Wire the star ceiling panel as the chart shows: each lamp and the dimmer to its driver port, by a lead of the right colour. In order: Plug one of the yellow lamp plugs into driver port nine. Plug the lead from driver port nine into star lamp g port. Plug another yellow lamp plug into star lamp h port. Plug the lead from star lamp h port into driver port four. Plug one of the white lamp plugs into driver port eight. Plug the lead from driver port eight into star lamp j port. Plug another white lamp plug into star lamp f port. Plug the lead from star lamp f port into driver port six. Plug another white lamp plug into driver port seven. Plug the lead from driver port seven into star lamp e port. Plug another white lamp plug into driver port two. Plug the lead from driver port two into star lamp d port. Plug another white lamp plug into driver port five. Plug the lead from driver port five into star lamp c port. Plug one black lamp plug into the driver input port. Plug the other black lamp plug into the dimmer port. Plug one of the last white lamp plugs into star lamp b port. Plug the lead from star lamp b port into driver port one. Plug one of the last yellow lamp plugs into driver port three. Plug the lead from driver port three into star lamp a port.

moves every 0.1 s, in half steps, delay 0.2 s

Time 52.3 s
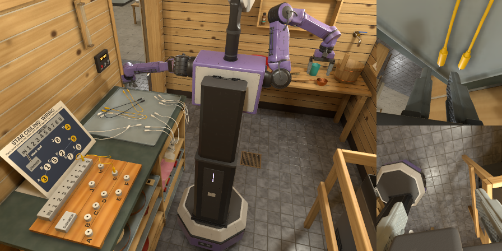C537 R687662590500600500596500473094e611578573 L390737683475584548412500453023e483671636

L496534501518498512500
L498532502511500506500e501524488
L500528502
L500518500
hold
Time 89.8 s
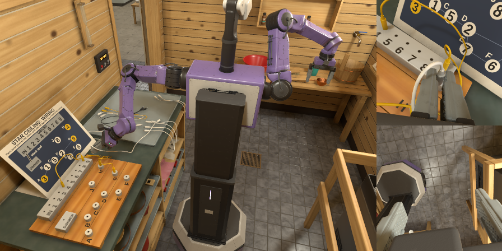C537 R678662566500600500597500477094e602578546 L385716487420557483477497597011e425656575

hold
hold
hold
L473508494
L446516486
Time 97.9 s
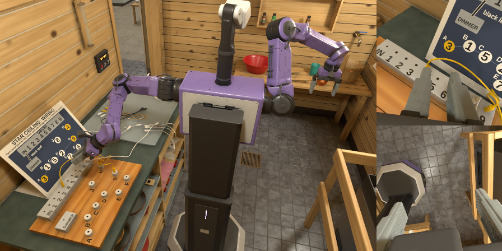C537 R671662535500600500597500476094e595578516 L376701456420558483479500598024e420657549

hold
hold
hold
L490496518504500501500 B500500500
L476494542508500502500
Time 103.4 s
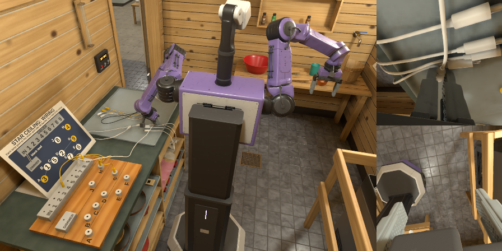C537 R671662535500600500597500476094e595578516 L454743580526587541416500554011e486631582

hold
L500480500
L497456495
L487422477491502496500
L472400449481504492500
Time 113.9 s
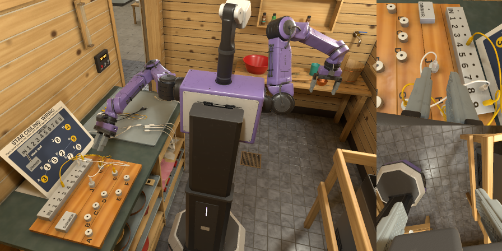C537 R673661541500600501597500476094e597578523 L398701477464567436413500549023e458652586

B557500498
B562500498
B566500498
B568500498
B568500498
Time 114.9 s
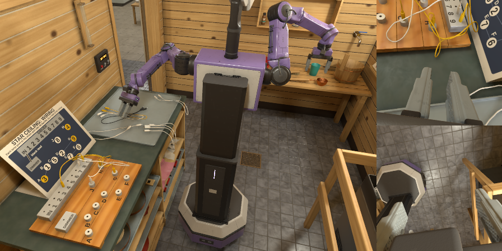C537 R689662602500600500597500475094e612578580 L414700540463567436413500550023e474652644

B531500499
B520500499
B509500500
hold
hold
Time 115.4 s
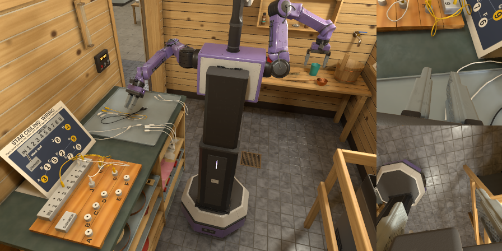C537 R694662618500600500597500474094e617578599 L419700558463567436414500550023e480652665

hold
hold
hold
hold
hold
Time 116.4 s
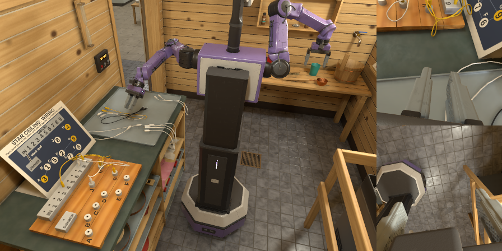C537 R694662617500600500597500474094e617578599 L418701557463567436413500550023e479652664

L454500588532498530500
L438500622547496539500
L431500649558496545500
L431500663564494545500
L440498669569492542500
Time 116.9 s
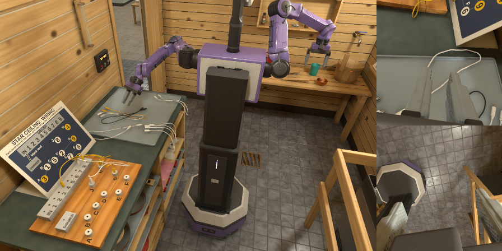C537 R694662617500600500597500474094e617578599 L411701571452571448415476547023e484648666

L454500674572490536500
L475498677574486528500
L500500676576484517500
L532502671575480504500
L560506663574480492500
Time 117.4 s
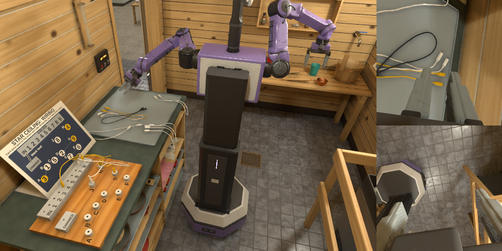C537 R694662617500600500597500474094e617578599 L401701610435574483424436514023e499633668

L586518650568478480500e559390466
L606534634560478470500e546398459
L617552618551478462500e531414462
L626566608546480457500
L630576596541480454500
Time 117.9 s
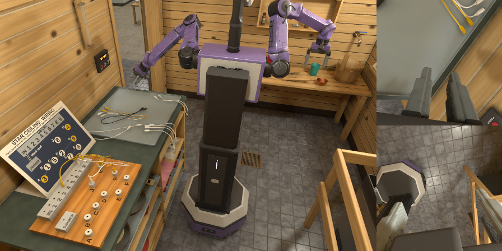C537 R694662617500600500597500474094e617578599 L417705640445583509418449473023e511612662

L634582589535480450500
L634590581532482450500
L627592573527484453500
L603584555521488462500
L572570536512492472500
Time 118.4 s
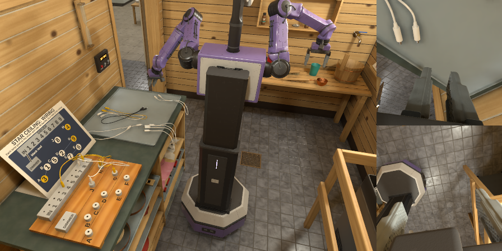C537 R694662617500600500597500474094e617577599 L441720657468592525413482453023e510605659

L541546519506496483500
hold
hold
hold
hold
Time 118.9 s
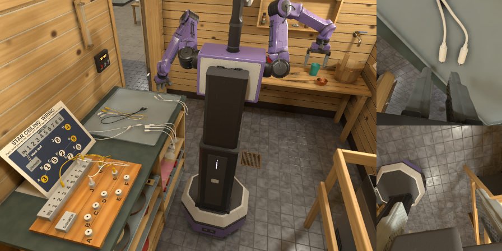C537 R694662617500600500597500474094e617577599 L453731664481593530415499448023e506608661

hold
L500518502511496506500e529544517
L497532503523492515500e549582529
L496538501530490521500e563608532
L493534503534490524500e558608525
L494528501534490524500
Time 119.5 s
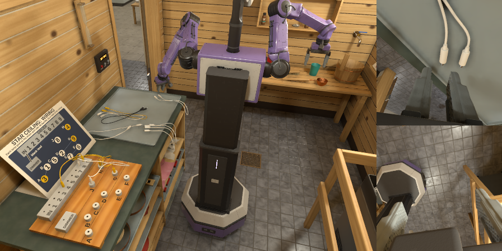C537 R694662617500600500597500474094e617578599 L453734664477590536416500446023e511618665

L494528501532492521500
L494530499527494518500
L496532499519496514500
L498532498512496509500
L498528498
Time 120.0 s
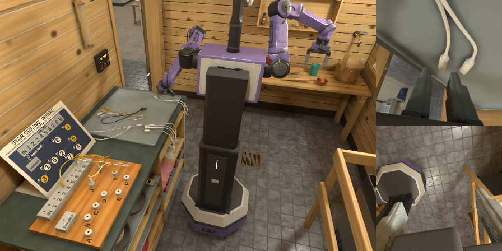C537 R694662617500600500597500474094e617578599 L452741665462576552419500441023e519637667

hold
L500510500
hold
L500502500500500500477
hold
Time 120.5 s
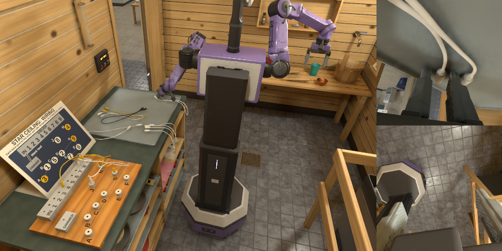C537 R694662617500600500597500474094e617578599 L451745664459573555420500440023e519642667

hold
hold
hold
hold
hold
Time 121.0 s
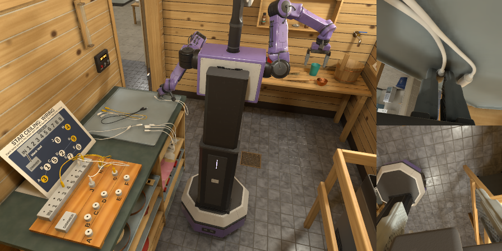C537 R694662617500600500597500474094e617578599 L451745664459573555420500440011e519642667

L500482502
L496458499498502500500
L477426485493504496500
L454406465485508495500
L432402446477510491500
L418410433474512490500
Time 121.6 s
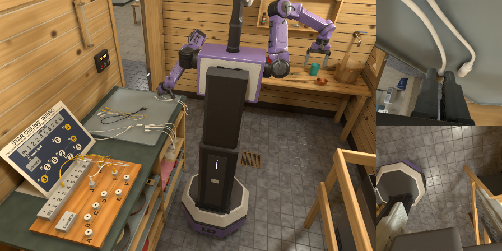C537 R694662617500600500597500474094e617578599 L450739664459574554420500440011e519637667

L408420425470512489500
L402430417468514487500e410462499
L395438409464516486500
L389446400463520484500
L385456389459522483500
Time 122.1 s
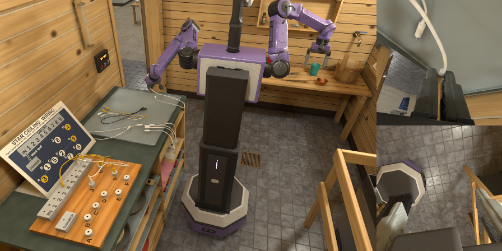C537 R694662617500600500597500474094e617578599 L434721651469585543415495448011e505623667

L383466378457524482500
L387480371457526482500
L391490363456526484500
L400496357456528484500
L410498349458528485500
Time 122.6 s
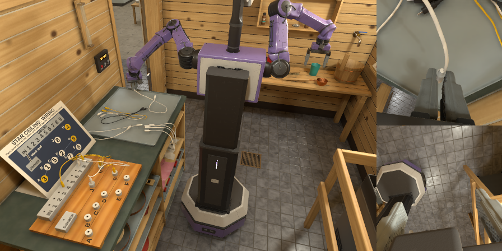C537 R694662617500600500597500474094e617578599 L409712626488597519406495466011e474625661

L426498342458530487500
L440500333459532489500
L460500329461532491500
L477500327462532494500
L497500325464530496500
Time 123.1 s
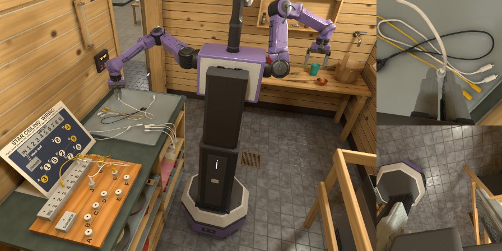C537 R694662617500600500597500474094e617578599 L393712598498600494401497485011e457632652

L513500327466530499500e457518454
L531502329469530501500e464508457
L543502333471528504500
L554502338470528506500
L564500340472526506500
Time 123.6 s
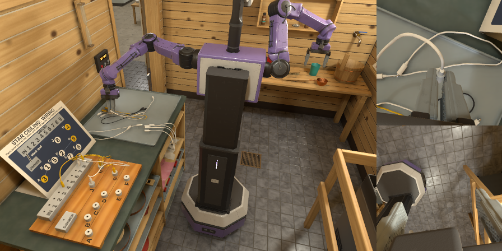C537 R694662617500600500597500474094e617578599 L392712562498595470400500507011e445637641

L571502346472526506500
L576502349474524507500
L579502356474522509500
L581500362476520509500
L580490368477520509500
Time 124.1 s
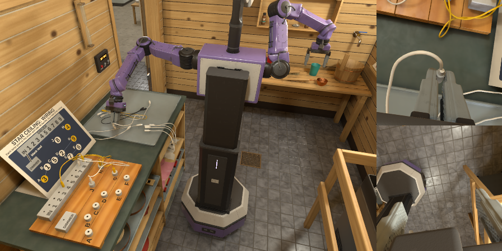C537 R694662617500600500597500474094e617578599 L404712529487588454403499525011e438639630

L582482371477520509500
L584480369477520509500
L586490369476518509500
L583522375476518509500
L574556387478516507500
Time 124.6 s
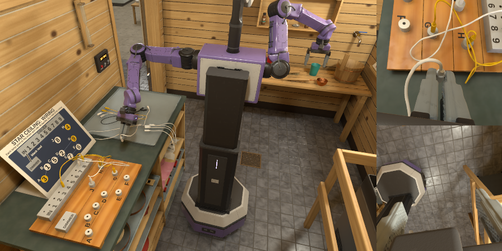C537 R694662617500600500597500474094e617578599 L423710499473578443409498540011e430644608

L557574416482512506500
L541570445
L522546472
L510524490
L502510498498500502500
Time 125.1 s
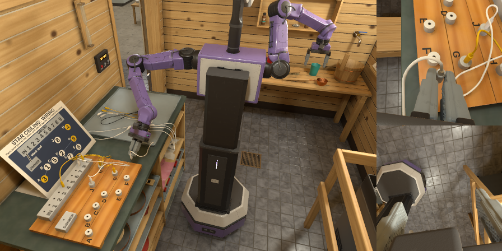C537 R694662617500600500597500474094e617578599 L435719480465570437413500549011e430650589

hold
hold
L500500500
hold
L497502497
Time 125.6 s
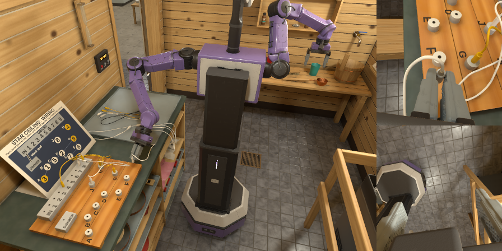C537 R694662617500600500597500474094e617578599 L436722479464568436413500549011e431651587

L486508479
L476518460
L470522448
L470526448
L473524455
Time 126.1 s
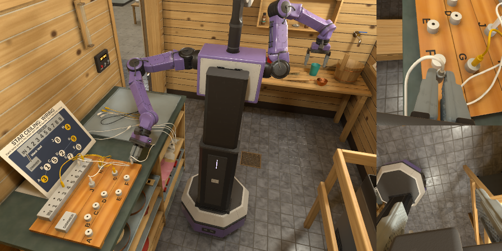C537 R694662617500600500597500474094e617578599 L434723476464568436413500549011e431652585

L477522464
L484520472
L488518481
L492516488
L495516495
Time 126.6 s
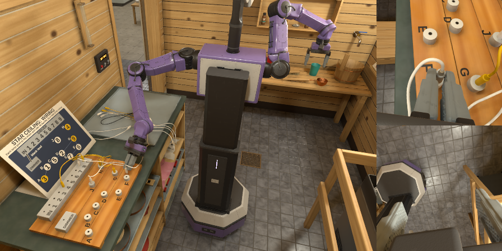C537 R694662617500600500597500474094e617578599 L429729467464568436413500549011e434655575

L500516498
L500516500
L500514500
L500514500502502500500
L498518500
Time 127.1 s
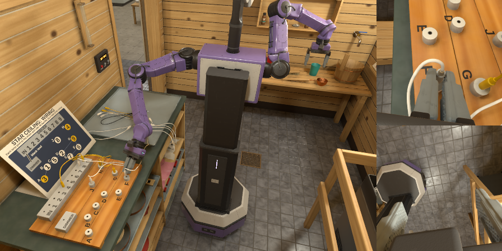C537 R694662617500600500597500474094e617578599 L428732465465568436412500548011e434656574

L498522500504502499500
L498528500505500497500
L496532499
hold
hold
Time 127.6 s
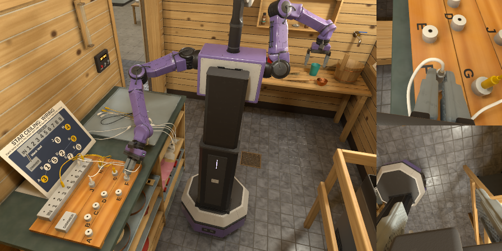C537 R694662618500600500597500474094e617578599 L428733465464568436413500549011e435657573

hold
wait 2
L498514502
L500506502502500498500
L500502502
L499498504500500500500
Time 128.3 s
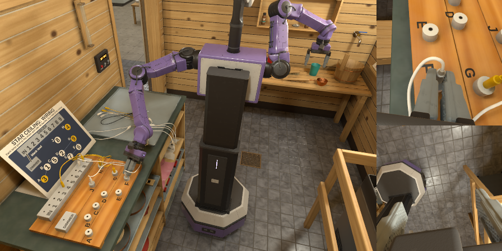C537 R694662618500600500597500474094e617578599 L428734465464568436413500549011e435657573

hold
hold
hold
L500498502
hold
hold
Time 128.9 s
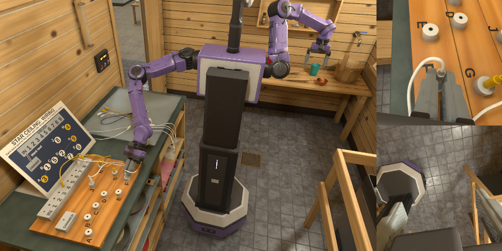C537 R694662617500600500597500474094e617578599 L428734465464568436413500549011e435657573

L500500502
L500502502502500500510
L500504502502500500506
L500502502
hold
L502498502
L508486512
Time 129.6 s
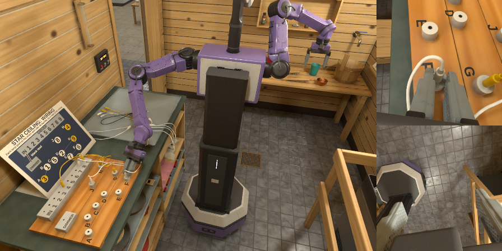C537 R694662617500600500597500474094e617578599 L428735466464568436413500549017e435657573

L516470528
L527450547
L534436559498500500506
L534434561
L531442554
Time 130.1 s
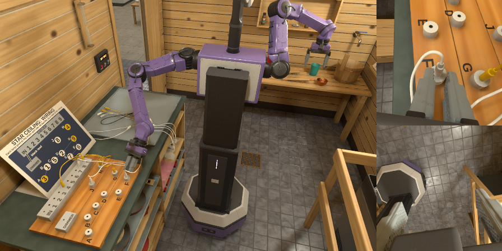C537 R694662617500600500597500474094e617578599 L431729471464568436413500549017e432654580

L521462535
hold
L503494507
hold
hold
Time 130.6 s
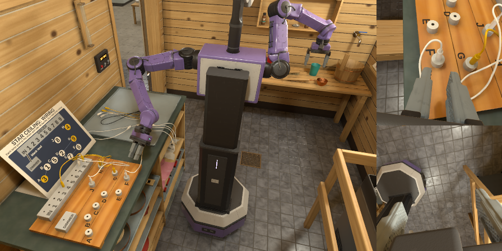C537 R694662617500600500597500474094e617578599 L436721479464568436413500549023e431651587

hold
hold
hold
L501482506504500499500
L500462518511500498500
L500438547521496496500
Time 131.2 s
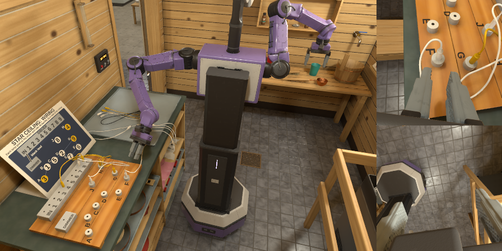C537 R694662617500600500597500474094e617578599 L436720479464568436413500549023e430651588

L503430579536494494540
L505450618552488489540
L509480647567484484540
L510500668576480480531
L510504676579478476500
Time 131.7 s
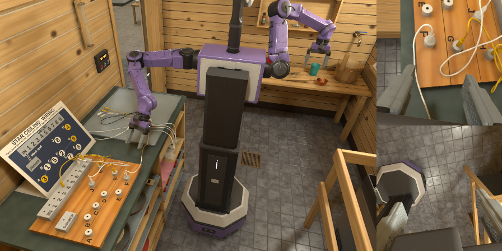C537 R694662617500600500597500474094e617578599 L436709493469582451411493545074e430646597

L510502680580476472500
L511502683580476471500e511490554
L509500682579476468500e509490545
L508500676575478467500e508490539
L507500647564482471500e506494530
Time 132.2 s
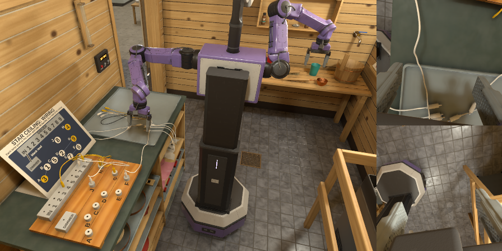C537 R694662617500600500597500474094e617578599 L437710529489599498404490525094e431643612

L505500610548486476500e504496519
L502500566530490484500e500498508
Le499498504
hold
L501500504
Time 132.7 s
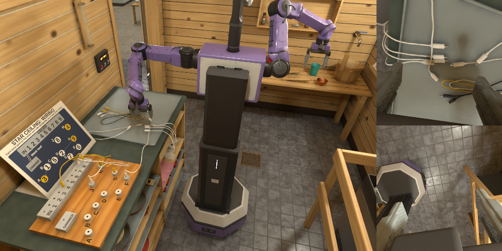C537 R694662617500600500597500474094e617577599 L438710554503595532401500512094e433642618

hold
hold
L489500504
L474500507
L452500512
L439500517
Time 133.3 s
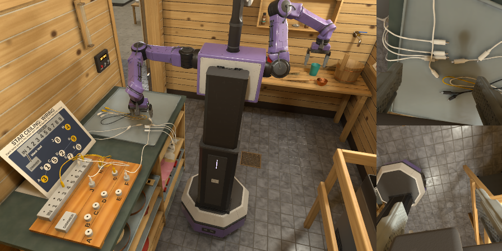C537 R694662617500600500597500474094e617577599 L438710555504594534401500511094e433641618

L439500517
L452498514
L470498508
hold
hold
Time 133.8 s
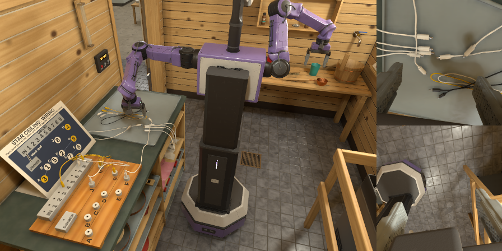C537 R694662617500600500597500474094e617577599 L427710558504594534401500512094e434641621

hold
hold
B501500500
B509500500
B524500501
B539500502
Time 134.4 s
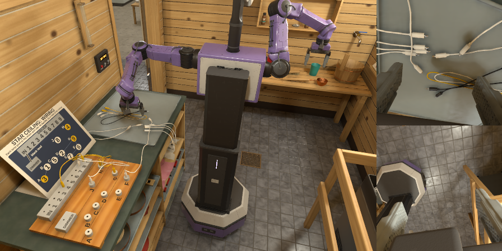C537 R694662617500600500597500474094e618577601 L426710558504594534401500511094e434641622

B549500502
B551500502
B547500503
B535500502
L498502489502500500500 B519500501
